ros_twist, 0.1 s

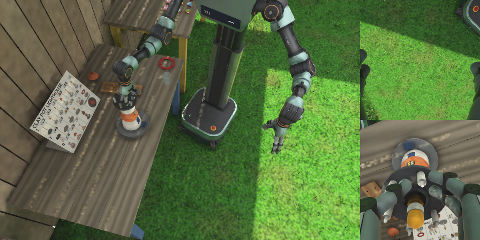R 667 -220 331, 5 1 -100, 100 6 5, 23, tips 0 -21 146, 12 20 147, -12 20 147. L 467 511 338, 1 -1 -100, -83 -56 0, 126, tips 0 79 143, 12 -78 144, -12 -78 144. Base. Camera 1168 414 1444, -42 -26 -87, -54 84 0

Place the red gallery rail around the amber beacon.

right_twist: {linear: {x: -0.065, y: 0.056, z: 0.064}, angular: {x: 0.15, y: 0.03, z: 0.11}}
right_gripper: {position: 0.058}
right_thumb: {thumb_x: 0.000, thumb_y: -0.084, thumb_z: 0.000}
right_index: {index_x: 0.000, index_y: 0.081, index_z: 0.000}
right_middle: {middle_x: 0.000, middle_y: 0.086, middle_z: 0.000}
left_twist: {linear: {x: 0.000, y: 0.000, z: 0.000}, angular: {x: 0.00, y: 0.00, z: 0.00}}
left_gripper: {position: 0.126}
left_thumb: {thumb_x: 0.000, thumb_y: 0.000, thumb_z: 0.000}
left_index: {index_x: 0.000, index_y: 0.000, index_z: 0.000}
left_middle: {middle_x: 0.000, middle_y: 0.000, middle_z: 0.000}
cmd_vel: {linear: {x: 0.000, y: 0.000}, angular: {z: 0.00}}
